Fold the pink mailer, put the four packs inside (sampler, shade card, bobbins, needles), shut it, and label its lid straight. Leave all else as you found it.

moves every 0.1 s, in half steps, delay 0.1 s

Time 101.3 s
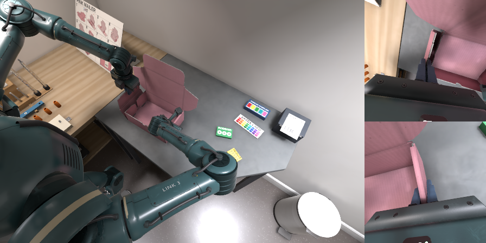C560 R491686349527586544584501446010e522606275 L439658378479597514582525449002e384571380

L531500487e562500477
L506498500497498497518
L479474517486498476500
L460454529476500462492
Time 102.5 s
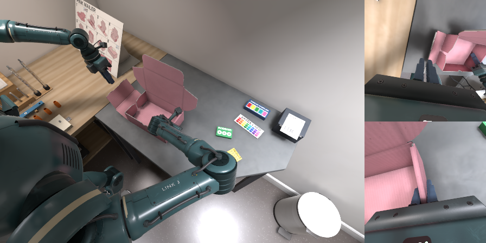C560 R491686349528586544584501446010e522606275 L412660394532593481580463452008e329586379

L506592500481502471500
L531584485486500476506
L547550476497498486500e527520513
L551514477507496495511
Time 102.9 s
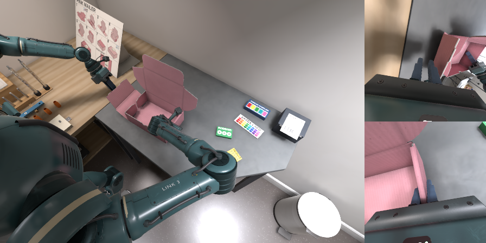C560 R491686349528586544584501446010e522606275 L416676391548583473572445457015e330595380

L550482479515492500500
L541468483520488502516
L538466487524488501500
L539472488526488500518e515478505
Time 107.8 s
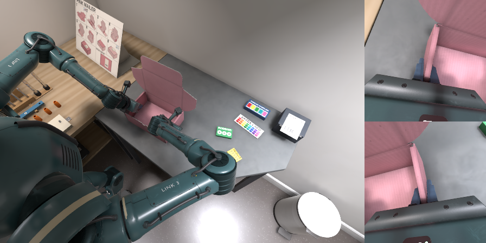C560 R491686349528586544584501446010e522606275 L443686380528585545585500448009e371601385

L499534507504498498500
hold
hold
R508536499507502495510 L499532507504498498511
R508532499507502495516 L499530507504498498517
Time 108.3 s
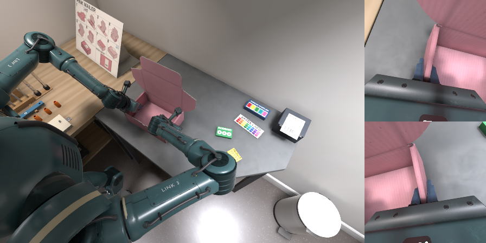C560 R491686349527586544584501446010e522606275 L443686380528585545585499448013e371601385

R507520497 L499516507
R507502495502502495500 L498498505504498500500
R499466487496500500500 L491460495497498503500
R493424479490496506500e517444482 L483422485490500506500e476444504
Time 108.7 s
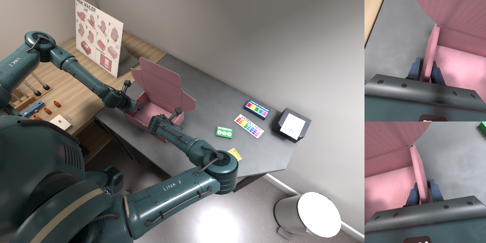C560 R491686348527587542584500445026e522606275 L442685380526586544586501448026e371601386

R489400472485494511500e516426481 L479402476482500509500e474424504
R490410472482492509505e513434479 L479412476481504512505
R493442479484476504500 L488442486488520514500
R499470487486460497510 L494470496497538514508
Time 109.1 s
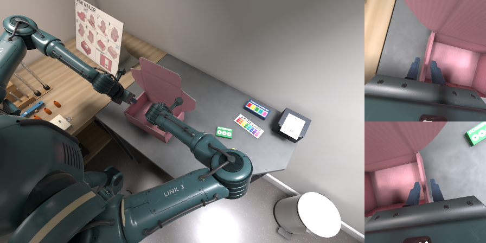C560 R489667343520592534587500450031e525594271 L438666375521592533584500446031e365588386

R501488491489452494500 L499488498501548513500
R501492493491448493505 L499492498503552512506
R501492493491448493500e505478485 L499494498503552512500
R503492492491448493506 L498492501503552512505
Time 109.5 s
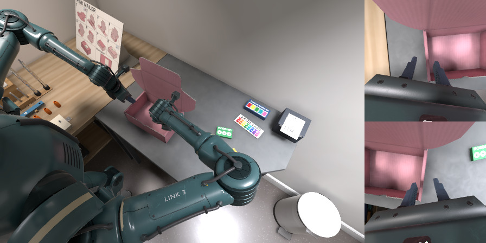C560 R490663341511594531599492489042e527587266 L438663375522594525556509418043e361582386

R503492492490448491500 L499492503503552512500
R502494490490448491505 L498494501503554512506e492482497
R504494490491446493500 L498494501503554512500
R506494489491446493506e501484491 L498494501503552514505
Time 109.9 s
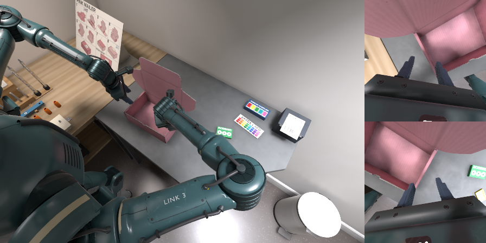C560 R490662339506596528596487523053e527585265 L437661375523596519524513404054e360580386

R504494490491448493500 L499494503503552514500
R504494490490448491505 L496496502503552512506
R506494489490448491500 L496496502503552512500
R506492489491448493506 L496494502503552512505
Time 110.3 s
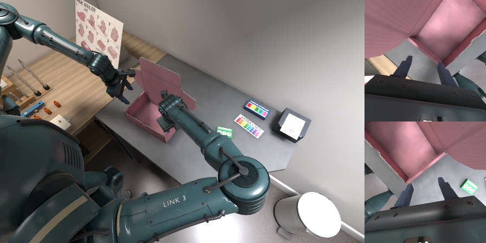C560 R492660337501598522577485562064e528582262 L437660375519597512481515403065e359577385

R506494489491448493500 L497494503503552512500
R504494490491452493500 L497494503503546512500e510490498
R502496495494470496500 L498496501501530508500
R501498497497488499500 L500498500502514504500
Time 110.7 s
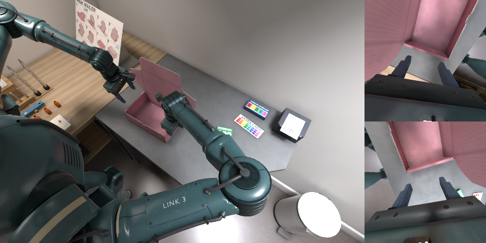C560 R492658335499599517554486583070e528581262 L436658376515599508452514414070e360576385

R501502497499496498500
hold
hold
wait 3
R499500498 L497500497
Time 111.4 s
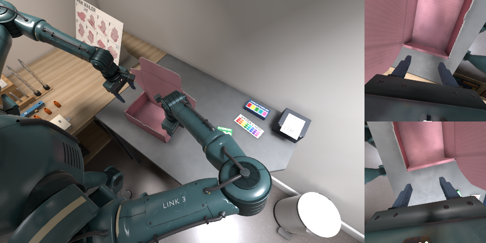C560 R493659334500599516551486585070e528581262 L436658376515599508449514415070e360575385

hold
R500498500
hold
R500500500
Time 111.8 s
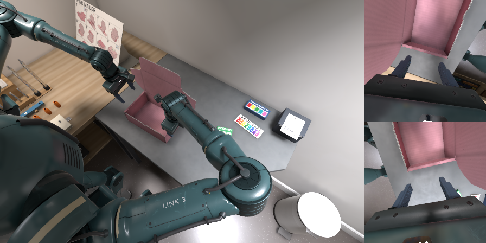C560 R493658334500599516551486585070e528581262 L436658375515599508449514415070e360575385

hold
B500498501
L500500500 B500492501
B499484501
B498477502
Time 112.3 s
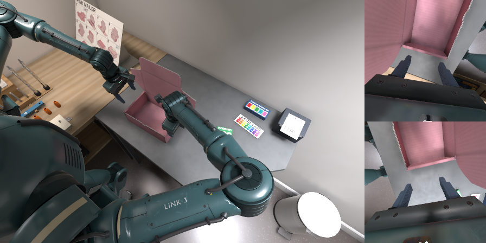C560 R494658333500599516551486585070e529581261 L437658374515599508449514415070e361575384

L501498497500500500500 B497471503
B496468503
B496466503
L502500499 B497467503
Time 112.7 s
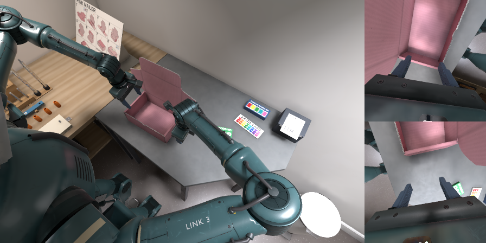C560 R503658325500599516550486585070e537581255 L446658366515599508450514415070e368575376

B497469503
B497473503
B498478502
B499485502
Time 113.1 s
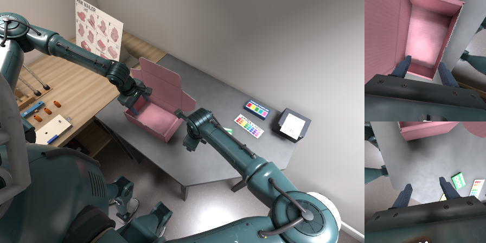C560 R512658318499599516549486586070e547581247 L455658358515599508450514414070e377575367

B499492501
B499496500
B498494500
B496486501
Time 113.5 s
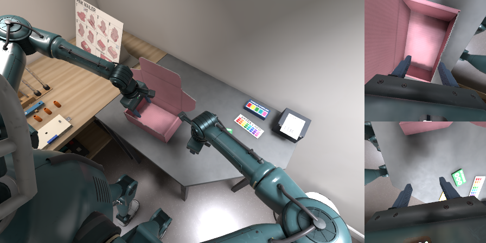C560 R514658316499599516549486586070e551581244 L457658356515599508451514414070e381575364

L502500499 B494478502
B493472503
B492468503
B491466503
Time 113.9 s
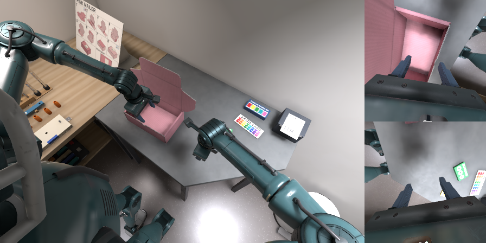C560 R521658307499599516549486586070e559581236 L464658347515599508451514414070e387575354

B491466503
B491467503
B492470503
B494475503
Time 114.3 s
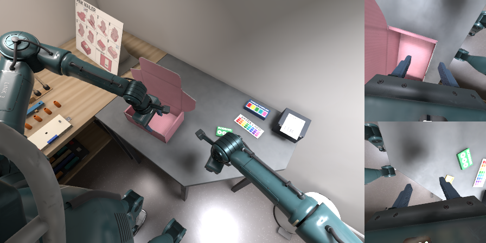C560 R529658298499599516548486587070e566581228 L471658337515599508452514413070e394575346

B495481502
B497488501
B499495500
B499496500
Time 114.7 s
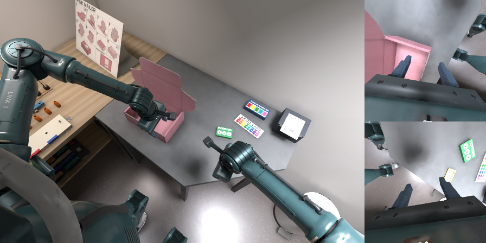C560 R534658293499599516547486587070e572581222 L476658332514599508452514413070e400575338

B498491501
B497482502
B496475503
B495470503
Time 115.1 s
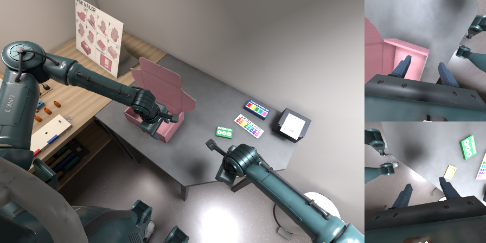C560 R538658289499599516547486587070e577581219 L480658328515599508453514413070e404575334

B495467503
B495466503
B495467503
B495470503
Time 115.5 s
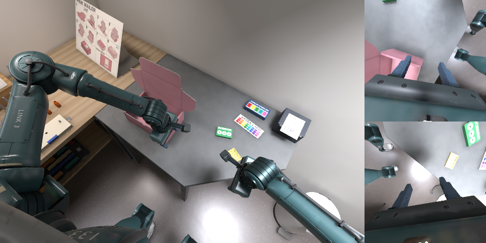C560 R547658281499599516546486588070e585581212 L489658320514599508453514413070e411575326

B495474503
B496480502
B498487501
B500494500
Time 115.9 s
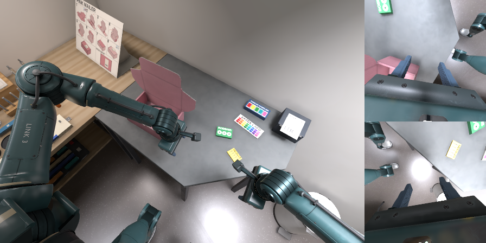C560 R555658274499599516546486588070e594581205 L496658312514599509454514412070e419575317

B501496501
B503491502
B505482502
B507474502
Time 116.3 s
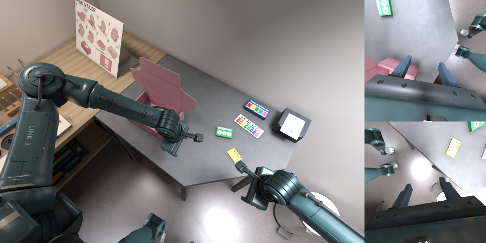C560 R558658274499599516545486588070e598581204 L499658311515599508454514412070e423575316

B508469503
B509467504
B509467504
B508470504
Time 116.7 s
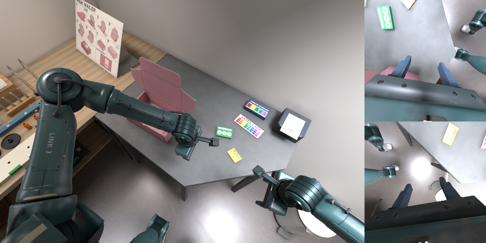C560 R571658271499599516544486589070e611581201 L512658307514599509455514412070e435575311

B506475503
B505481502
B503488501
B503495501
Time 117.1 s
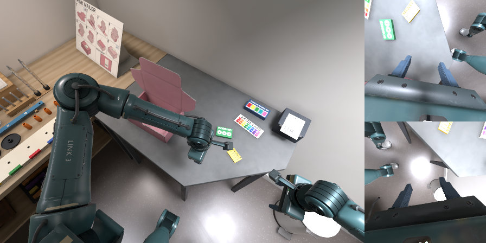C560 R579658268498599516544486589070e620581199 L520658305514599509456514411070e443575308

B507494501
B515487502
B525478503
B532472503
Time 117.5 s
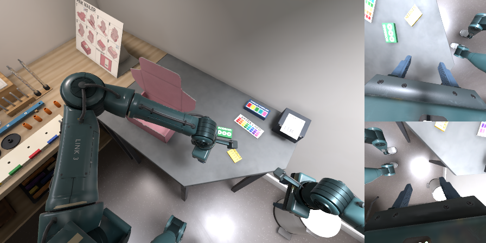C560 R586658271499599516543486589070e627581203 L526658307514599509456514411070e449575310

B535469504
B535470504
B531473504
B524479503
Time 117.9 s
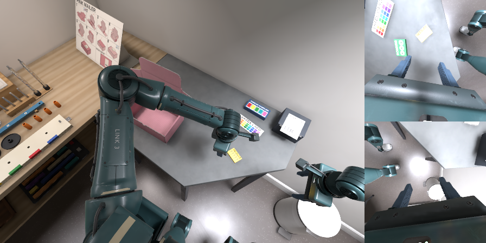C560 R602658278498599516542486589070e641581208 L541658313514599509457514411070e463575315

B515487502
B507495501
B510496500
B521490501
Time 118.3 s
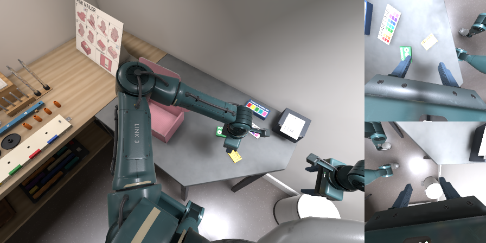C560 R609658281498599516542486590070e651581212 L548658316514599509458514410070e471575317

B536483503
B547478504
B553476504
B553476504
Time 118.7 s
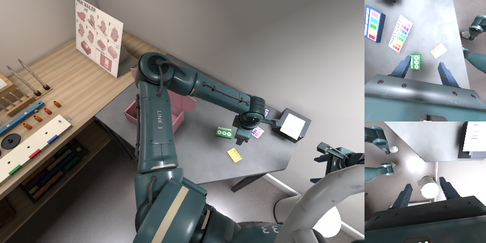C560 R625658293498599516541486590070e668581226 L564658328514599509459514410070e487575329

B549477503
B540481503
B527487502
B512494501
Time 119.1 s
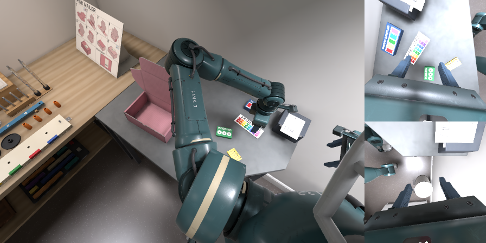C560 R640659306497599516540487591070e683581238 L579658340513599509459514410070e502575340

hold
hold
hold
hold
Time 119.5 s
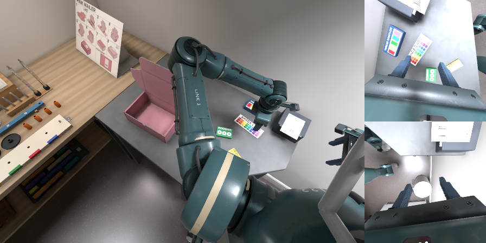C560 R640658306498599516540486590070e684581238 L579658340514599509459514410070e502575340

hold
hold
L516506535499508498503
L532512570499514496505
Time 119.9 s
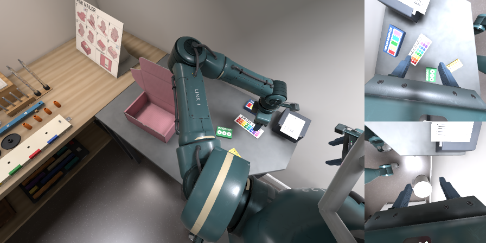C560 R640658306498599516540486590070e684581238 L580658342515599509458514411071e503576340

L540514584496518495500
L539514582498518494500
L539514582498518494500e535524505
L537514583498518494505
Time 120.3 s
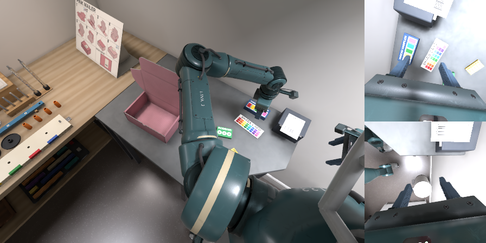C560 R640658306498599516540486590070e684581238 L589662360519598504447514416075e509582342

L535518575500518494500
L528528565500516494500
L521540546499510496500
L514550529499504498500
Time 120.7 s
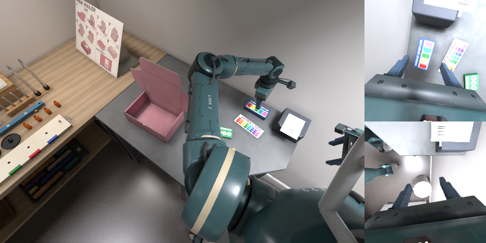C560 R640658306498599516540486590070e684581238 L594666373523597501439515422080e516589342

L508558514
L502558506e513528496
L498542501
L500518500
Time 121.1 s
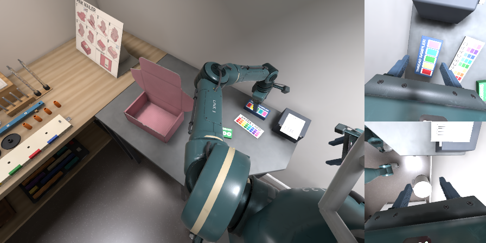C560 R640658306498599516540486590070e684581238 L596679376523597501438515423080e522597342

hold
hold
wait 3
L499500498
hold
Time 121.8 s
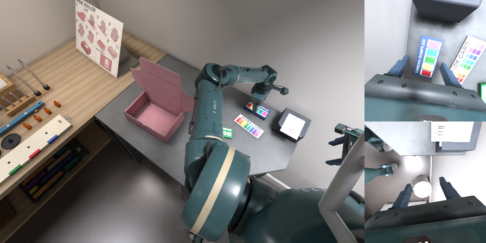C560 R640658306498599516540486590070e684581238 L596679376523597501439516423080e522598342

L499500498
hold
hold
L499516498
L501534498
